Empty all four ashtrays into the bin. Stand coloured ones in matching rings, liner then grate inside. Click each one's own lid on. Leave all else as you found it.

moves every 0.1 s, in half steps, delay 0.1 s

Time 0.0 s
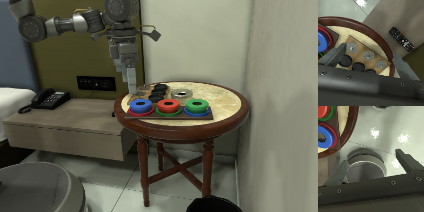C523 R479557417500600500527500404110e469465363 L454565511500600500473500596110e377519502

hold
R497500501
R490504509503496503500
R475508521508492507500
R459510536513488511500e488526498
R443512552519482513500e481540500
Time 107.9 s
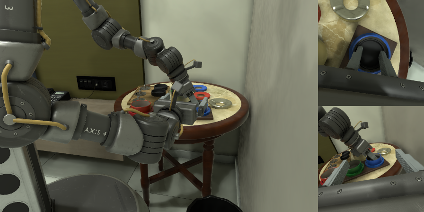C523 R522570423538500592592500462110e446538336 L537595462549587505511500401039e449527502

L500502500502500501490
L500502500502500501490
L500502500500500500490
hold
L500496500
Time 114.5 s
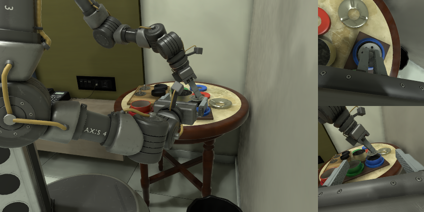C523 R522570423538500592592500462110e445538336 L538582462549587505511500401011e450525504

hold
hold
hold
L500514500
L502528501
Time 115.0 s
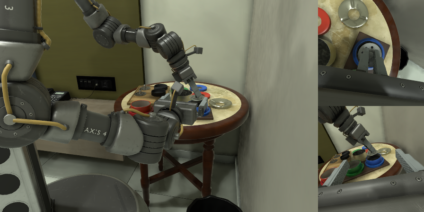C523 R522569423538500592592500462110e446538336 L538583462549587505511500401011e450525504

L502538501
L500540500
L498536499
L500528500
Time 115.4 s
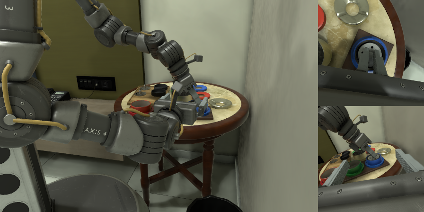C523 R522570423538500592592500462110e446538336 L538591462549587505511500401011e452525504

L500518500
L500510500500500500511
L498504499
hold
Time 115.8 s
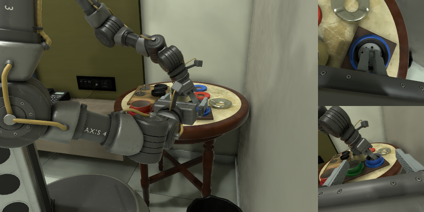C523 R522570423538500592592500462110e446538336 L538594462549587505511500401012e452525504

hold
L500498500
L500488500
L500472500
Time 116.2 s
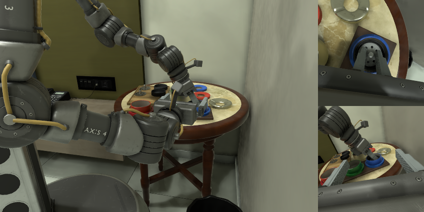C523 R522570423538500592592500462110e446538336 L538593462549587506511500401022e452525504

L498450504
L493434510500496500504
L475440537500488500500e462514512
L456458566500480500500e440518522
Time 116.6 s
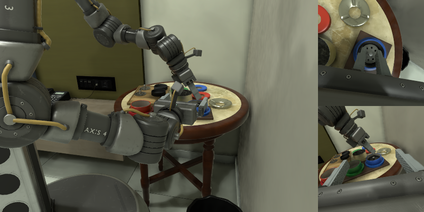C523 R522570423538500592592500462110e446538336 L536581465549587507515500401023e448526506

L443482584500476500500e433514534
L441498588500474500500e435506539
L441508590502474501500e434500541
L441508588502474501500e434496541
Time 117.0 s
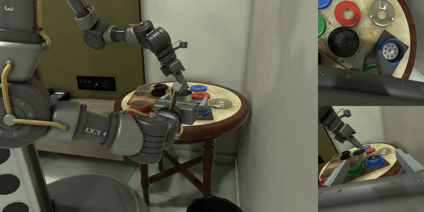C523 R522569423538500592592500462110e446538336 L524579483547587516532500405026e434528514

L440508587500474500500e435494539
L440508587500472500500e435492537
L440508587500472500500e437490533
L442506586500474500500e438488532
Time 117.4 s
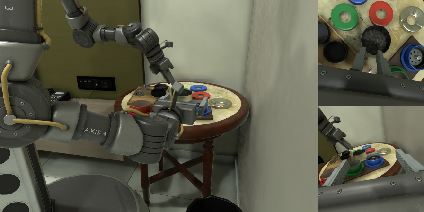C523 R522569423538500592592500462110e446538336 L513581499544587523548500412026e423527520

L445506581500476500500e444486528
L452506569502480501500e453486523
L465504550502484501500
R500500500 L478502534500490500500
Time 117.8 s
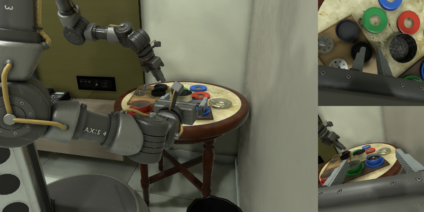C523 R522569423538500592592500462110e446538336 L501582516539587531562500422026e410523526

L490502517
hold
L498500499
hold
L501502498
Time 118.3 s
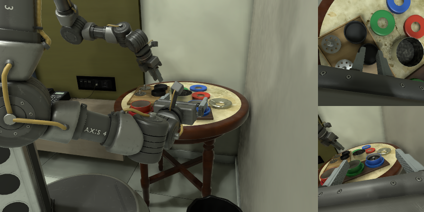C523 R522570423538500592592500462110e446538336 L500582518538587531564500423026e408523527

L499514497
L497528497
L496542498
L499550502
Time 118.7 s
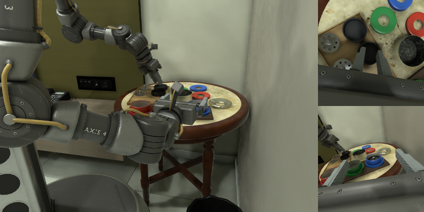C523 R522569423538500592592500462110e446538336 L499588517538587531564500423026e410521529

L499546502
L500536500
L501526498500500500500
L501514498500500500514
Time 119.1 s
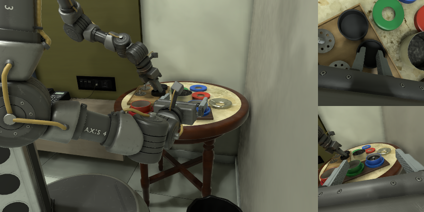C523 R522570423538500592592500462110e446538336 L499596518538587532564500423026e412521530

L500506500
hold
hold
L498498499500500500507
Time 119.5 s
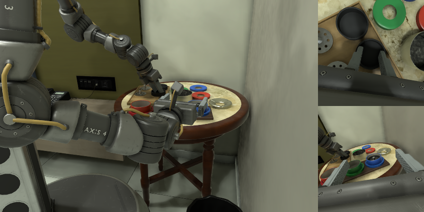C523 R522570423538500592592500462110e446538336 L499597518538587531564500423038e412521530

L498486499
L502468496
L505446485500504500500
L507432464500510500500
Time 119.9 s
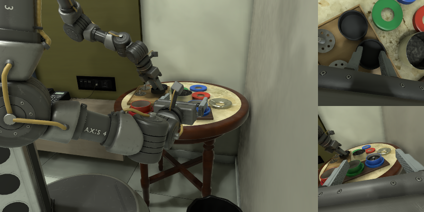C523 R522570423538500592592500462110e446538336 L500590516539587531563500422039e411521530

L514442434500520500500
L519464408502528501500
L521484393502530501500
L522496387500532500500
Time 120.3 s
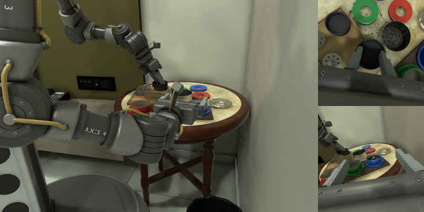C523 R522570423538500592592500462110e446538336 L503582499543587525548501412039e415523526

L522500385498532499500e549512478
L523502390500532500500e550512472
L521502393500530500500e549512467
L519502403500528500500e549508469
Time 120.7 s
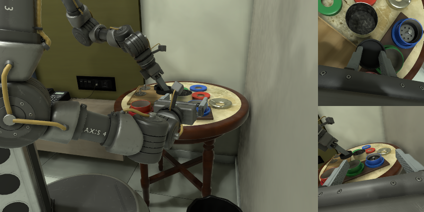C523 R522569423538500592592500462110e445538336 L508582476548587514527501404039e426525521

L514502428498522499500e535508474
L508500453498514499500e521506481
L503500477e509502491
L501500492500502500500e504500495
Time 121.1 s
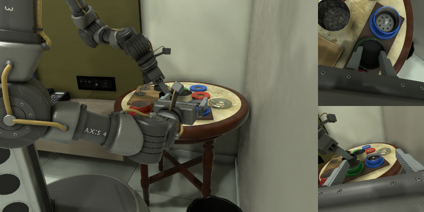C523 R522569423538500592592500462110e445539336 L510582465549587508516500401039e432526517

L500500500e501500498
Le498500499
hold
hold
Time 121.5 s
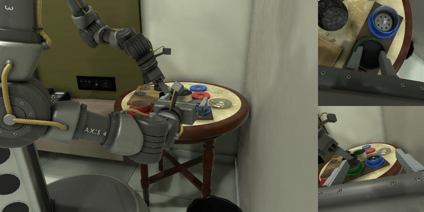C523 R522569423538500592592500462110e446538336 L510582464549587508516500401039e431526517

L500516500
L502530501
L502540501
L500542500
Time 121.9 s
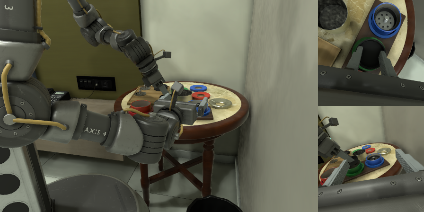C523 R522570423538500592592500462110e446538336 L510587465549587508516500401039e434525518

L500538500
L498532499
L500520500
L500512500
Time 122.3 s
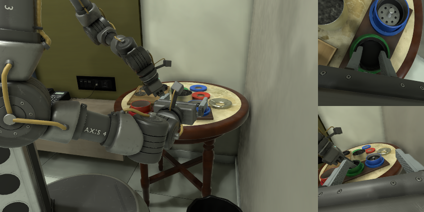C523 R522570423538500592592500462110e446538336 L510594465549587508516500401039e437524518

L500506500
hold
L498502499499500502490
L498502499499500502490
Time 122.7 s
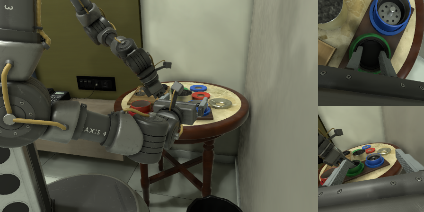C523 R522570423538500592592500462110e446538336 L510595465549587508516500401039e437524518

L498502499500500500490
L500502500500500500490
L502496501500500500497
L500486500
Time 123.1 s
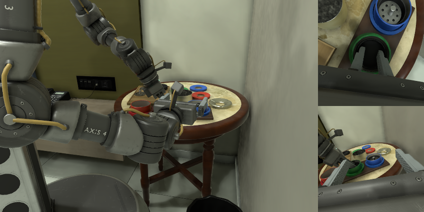C523 R522570423538500592592500462110e446538336 L510595464549587508516500401024e437524518

L500472500
L500448500500498500500
L496430505500496500503
L483432529500486500500
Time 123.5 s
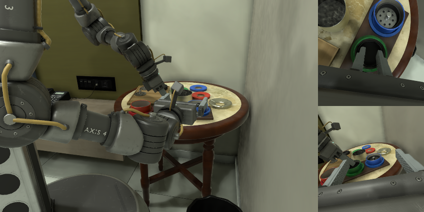C523 R522570423538500592592500462110e446538336 L510585465549587508517500402029e433525518

L468446558500476500500
L456472579500468500500
L450494589502464501500
L450506594502462501500
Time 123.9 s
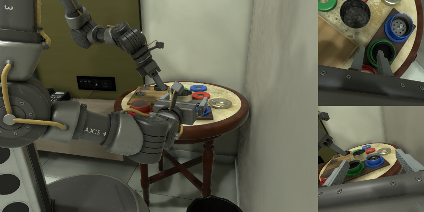C523 R522569423538500592592500462110e446538336 L501578479546587518537500407029e420526521

L448510593500460500500
L448510593500462500500
L446510592500462500500
L447508590500462500500
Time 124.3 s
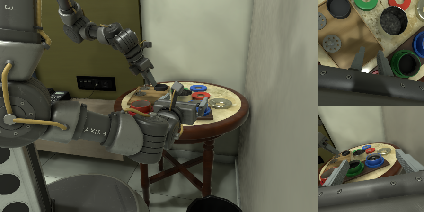C523 R522569423538500592592500462110e446538336 L490580499539587530562500421029e409521529

L447508590502462501500
L452508584502466501500
L458508575502470501500
L469506556500476500500
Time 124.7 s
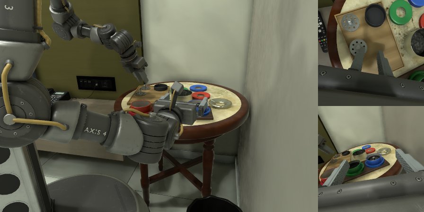C523 R522569423538500592592500462110e446538336 L480582516530587539579500439029e397519530

L479502537501484498500
L490500517
hold
hold
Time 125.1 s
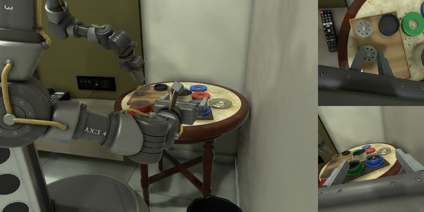C523 R522570423538500592592500462110e446538336 L477582521528587541583500445029e394518531

hold
L501514498
L501530498e517496510
L500544500e523494512
L499552497e529494513
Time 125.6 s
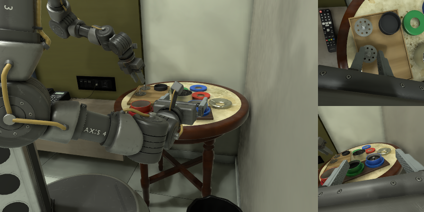C523 R522570423538500592592500462110e445538336 L478585521528587542583500445029e396517533

L499544502500500500500e529492513
L500536500e520498504
L500524500
L499516497
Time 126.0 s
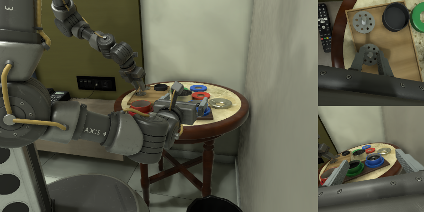C523 R522570423538500592592500462110e445538336 L477595521527587542583500445029e402516535

L501508498
hold
hold
L500500500500500500470
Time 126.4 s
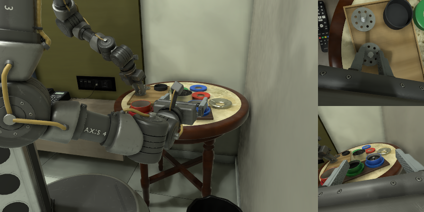C523 R522570423538500592592500462110e445538336 L478597521528587541583500445029e402516535

hold
hold
hold
hold
hold
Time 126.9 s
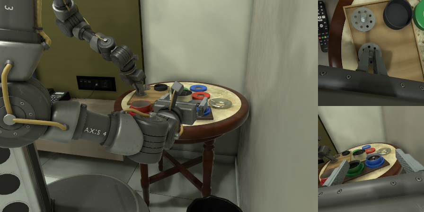C523 R522570423538500592592500462110e445538336 L478597521528587541583500445011e402516535

L497498501
L497488501
L500474500
L506454492500504500500
L511438481500508500500
